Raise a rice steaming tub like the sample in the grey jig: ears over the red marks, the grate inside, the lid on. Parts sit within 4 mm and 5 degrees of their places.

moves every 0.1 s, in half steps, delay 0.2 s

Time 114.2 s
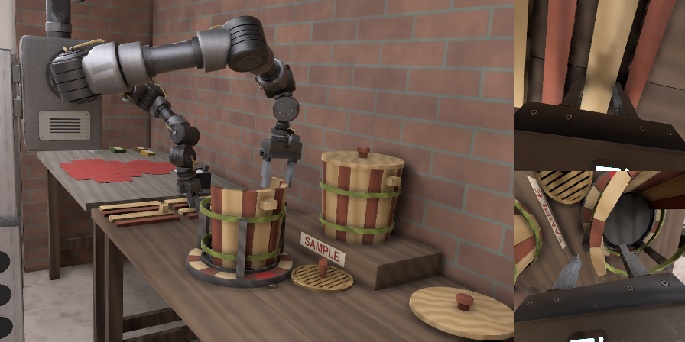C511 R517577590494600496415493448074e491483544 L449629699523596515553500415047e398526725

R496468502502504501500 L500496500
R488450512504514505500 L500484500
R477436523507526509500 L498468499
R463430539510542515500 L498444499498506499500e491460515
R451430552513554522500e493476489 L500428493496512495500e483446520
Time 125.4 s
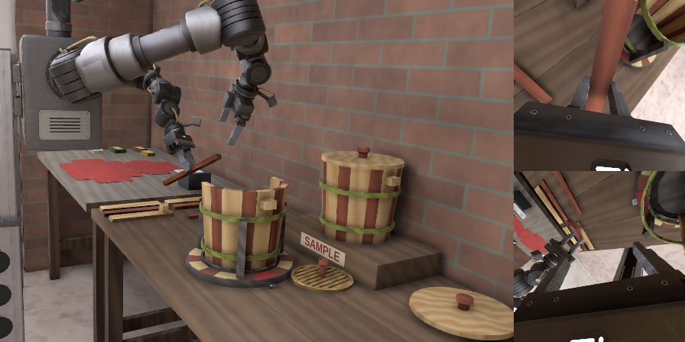C511 R479543616463585537532549419110e488471526 L452579649549577458456481413032e393508732

R508492553528468496500 L551452484501526463500
R504494533518480497500 L532470489500516477500
R501496514 L515486495500508488500
R498498503503498499500
hold
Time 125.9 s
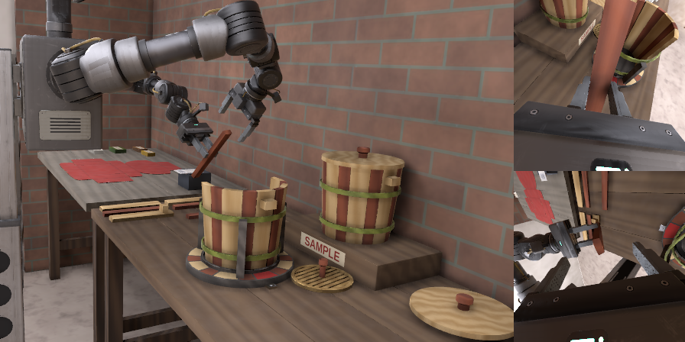C511 R481540631453577544556564447110e489475538 L466566645559559445432500427032e389512733

L498500499
hold
hold
R496506502500500500460
R490514508500500500460
R484526516500500500460e501508517
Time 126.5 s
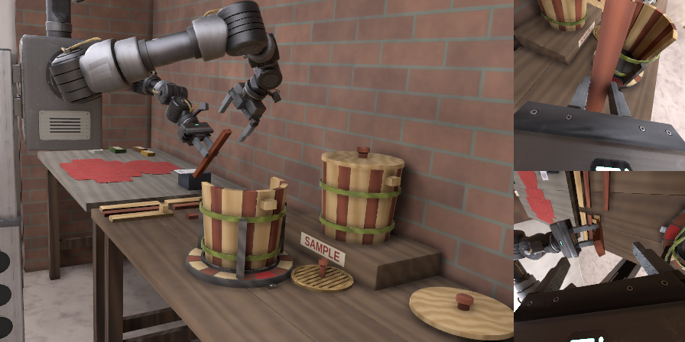C511 R481540631453576544556564448110e489475538 L466566645559559445431500427032e389513733

R481536521500500500460
R481534521498500499460
R484526516498500499460
R490514508500500500460
R496506502500500500465
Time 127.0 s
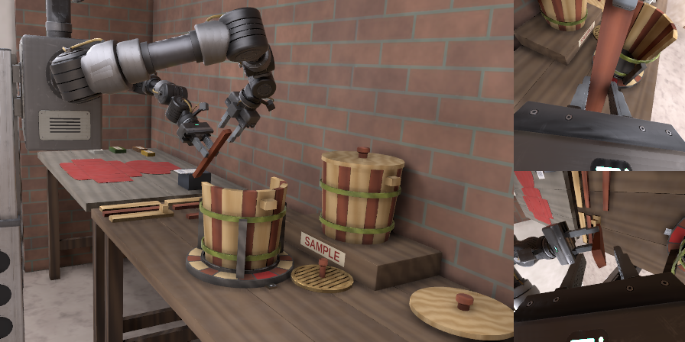C511 R477548636453577544556564447042e490478542 L466566645559559445432500427032e389513733

hold
hold
R500500500500502500500
L499500502503496499500
hold
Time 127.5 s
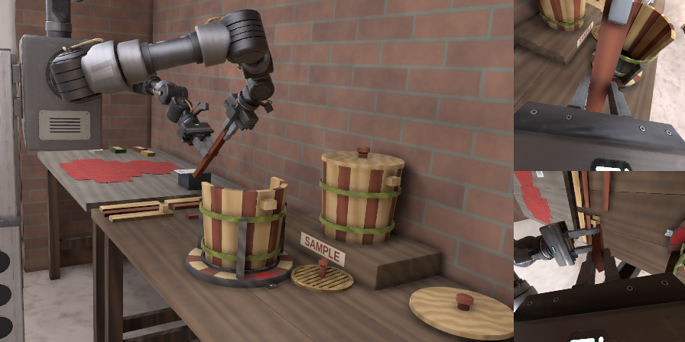C511 R476549636453577543557564448015e490479543 L466566645558559444431499428032e389513734

hold
L502500501501496498500
hold
hold
L499498502500498500531
L498498503
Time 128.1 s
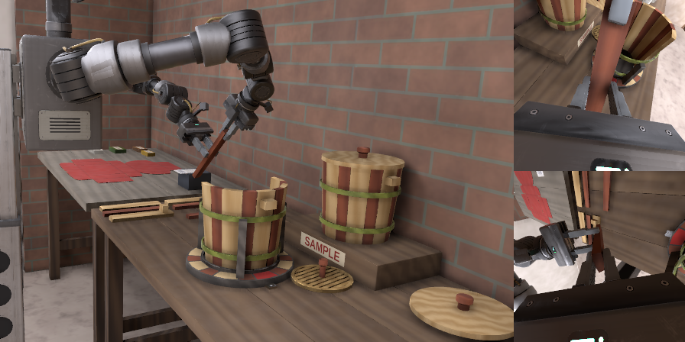C511 R476549636453577543557564449015e490479543 L466566645558559444431500428032e389513733

hold
hold
L498498499
R500498500 L496496502
R505494496496504500500 L489490514501498503500
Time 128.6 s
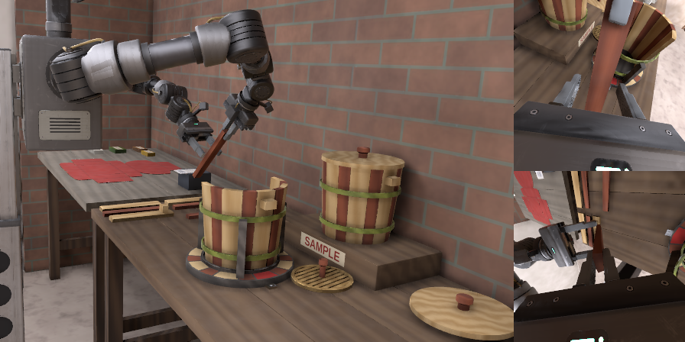C511 R476549636454577544556564447014e490479543 L466566645559559444432499427063e388513734

R508484491487512499500 L481490528500494507500
R516470481473522498500 L481506547500482519500
R524458472463532496500 L488530563502470532500e495470504
R533450464455544494500 L503558574502458543500e518472492
R539448458451552492500 L513578580503448550500e537480480
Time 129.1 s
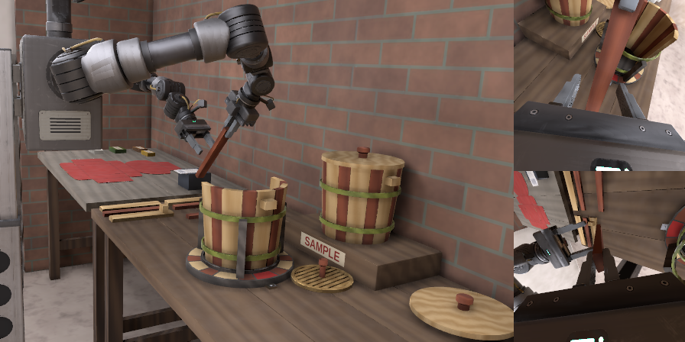C511 R478546634457581540552558437014e489475544 L463565651558563448436495423063e385509736

R544456454452554490500 L518588583505440550500e550492474
R546466450455558490500 L517588585507436546500e556498468
R549476448459560487500 L516586584511432541500e560506461
R550486443463562488500 L516586584514430536500e563514461
R553494438466564487500 L515584581516430528500e561520455
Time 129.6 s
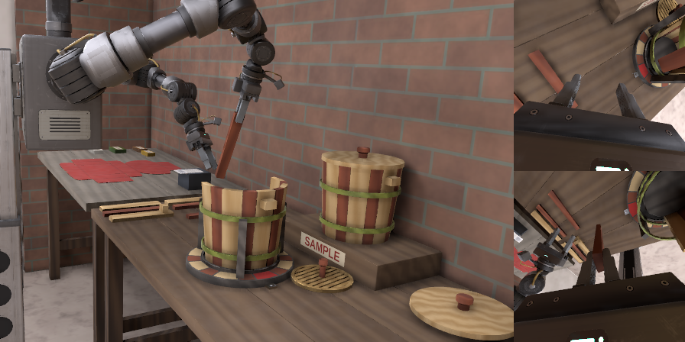C511 R488534623477595518517522404014e480458550 L466584672545586475484481403063e393506731

R559500435470566487500 L515584576518432525500
R560506433475564487500e496494500 L512582563517444519500
R557508436482556487500e499488495 L508576545512460512500
R541510450489542491500e501494491 L502560524509478505500
R523510469493526496500e502502492 L499538509
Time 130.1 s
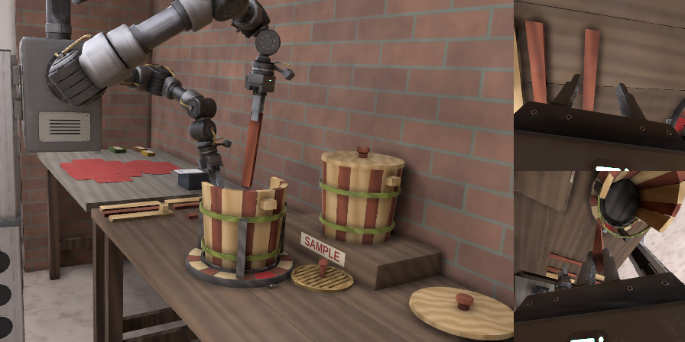C511 R502533607492600499461496408014e476454553 L470606692526596509544496410063e408512719

R511504486497512498500 L499516502
R505502496498504499500
hold
L501500498
R498500499 L501500498500500500483
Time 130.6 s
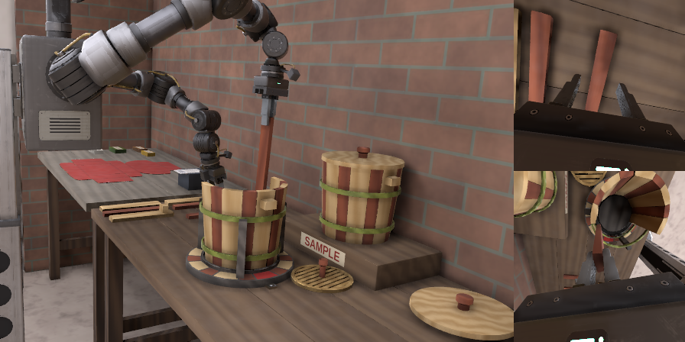C511 R508535600496600494442493419014e477453552 L470615695523596515553500415063e411518716

R499504497
R502514497
R505532496
R505550496
R505570496
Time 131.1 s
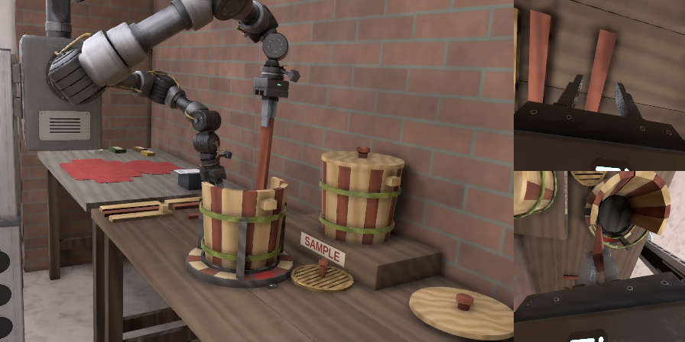C511 R508536599496600494442493419014e477454551 L470615695523596515553500415048e411518716

R503586495
R500590496 L498504499
R500584496 L497512498
R501568498 L493526496
R500554500 L491536495
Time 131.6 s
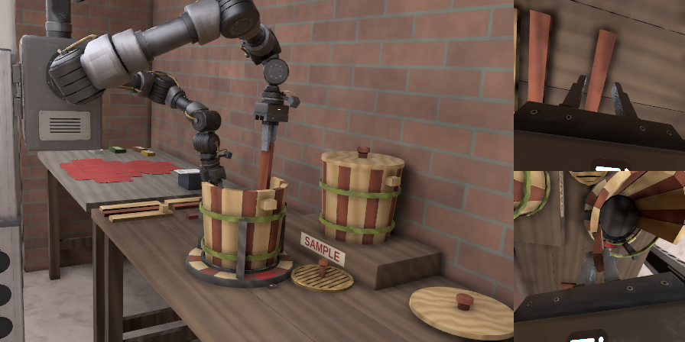C511 R509555598496600494442493419014e484465550 L470616695523596515553500415046e411518716

R502544501e514536499 L491542495
R502538501e513536498 L491542495
R504536500e510530499 L494538494
R503534499e507524500 L496530495
R501530498e506520501 L498518499
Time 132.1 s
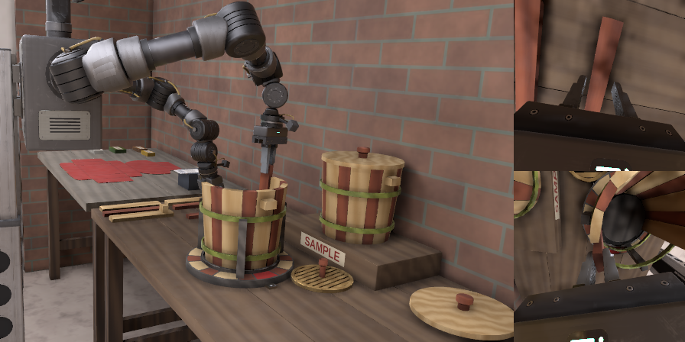C511 R510569598496600494442493419014e488476550 L468625694523596515553500415046e411524714

R500522500e504516500 L498512499
R500514500e502508501
R500508500e500502500
hold
hold
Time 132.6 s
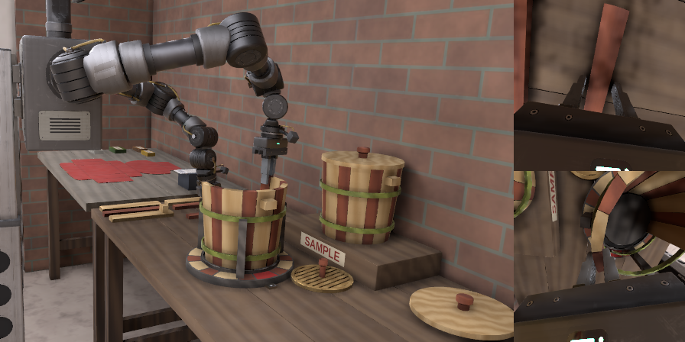C511 R510577598496600494442493419014e490481551 L468630693523596515553500415046e411528713

hold
hold
R500500500500500500540 L500500500500500500460
R500498500500500500540 L500500500500500500460
R500498500500500500540 L500500500500500500460
R500498500500500500540 L500500500500500500490
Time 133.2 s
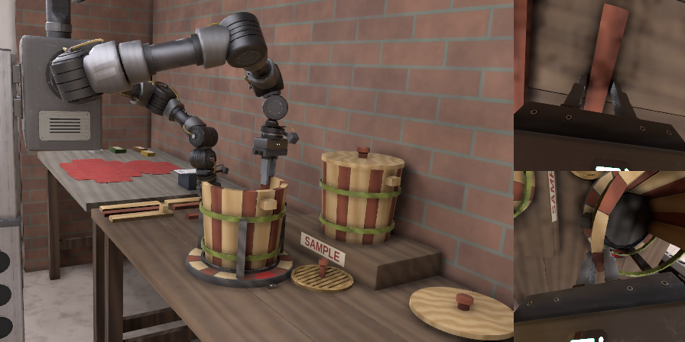C511 R510577598496600494442493419022e490481551 L468630693523596515553500415036e411528713

R500500500500500500540 L500500500500500500490
R500496500500500500540 L500500500500500500490
R497482501502498501537 L500498500
R495462504503494502500 L499496502
R488444512509482505500 L497484501
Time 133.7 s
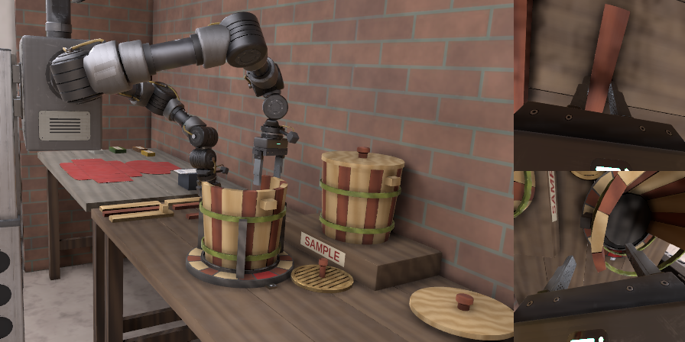C511 R510576598495600494442493419094e490480551 L468630693523596515553500415032e411528713

R478434522515468509500 L497466501
R469432533524452514500 L497444498499504497500
R461434542529440517500 L495426492496512495500
R456438546535436516500 L496414475490526489500
R455438548538434513500e494478475 L497414459486540485500
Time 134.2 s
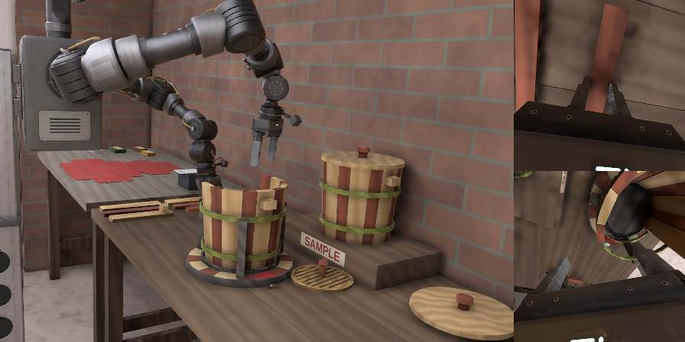C511 R506561604488599506467501406110e488473546 L467621693525596514551499414032e410523716

R454442550542436511500e495482474 L499418439483552478500
R451446552544436508500 L501422424481560470500
R449458556546438504500 L502424418481560465500
R446468559549440503500 L502422418484560460500
R446478559548446501500 L501420419487558455500
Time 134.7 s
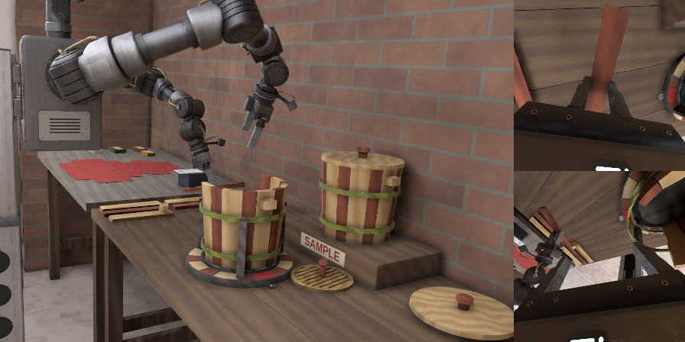C511 R493546617469591528523535409110e486468540 L467600679543589487510481402032e399513727

R450482554545454499500 L500420418490554450500e450514526
R462486540536466498500 L500418418492552447500e457516521
R477490523523478500500 L497420422493548445500
R489496510 L499426427496540444500
R497498505 L499432434496534449500
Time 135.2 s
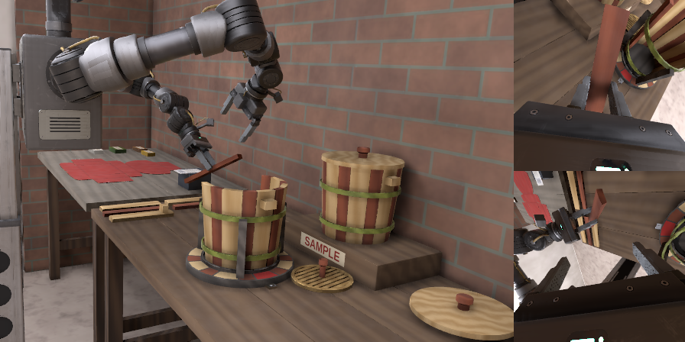C511 R482541630454578543555563445110e489473538 L467579658561565454454481413032e386514735

R499500502500500500500 L500452453497524461500
L498468471498514476500
R501500498 L499486486498506487500
L499496495
hold
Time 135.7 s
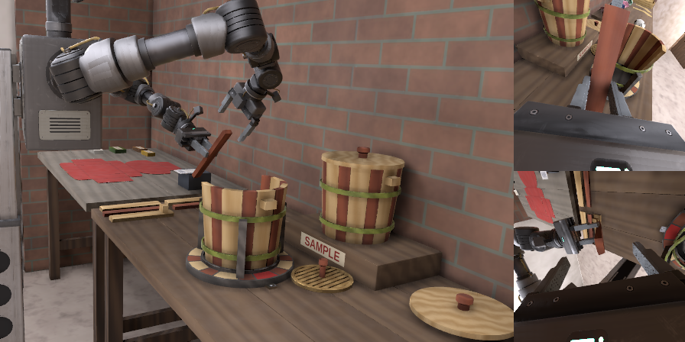C511 R481540631453577544556564448110e489474538 L466565645567541438432499427032e381522736

hold
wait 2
R495506504500500500460
R490514508500500500460
R481528517500500500460
R476536521498500499460
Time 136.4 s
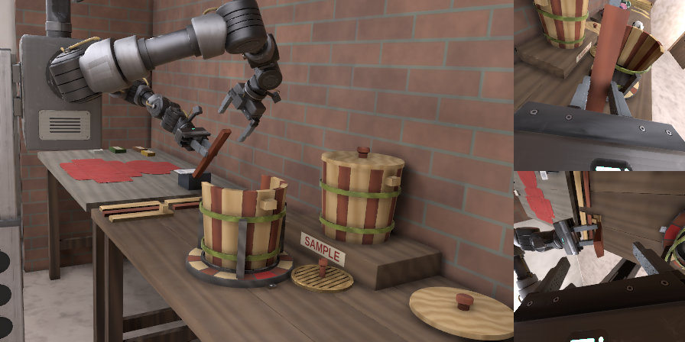C511 R480541631453577544556564448106e489474539 L466566645567540437432500427032e381522736

R476534521498500499460
R484526516500502500460
R490514508501502498460
R496506502501500498460
R498500499500500500465
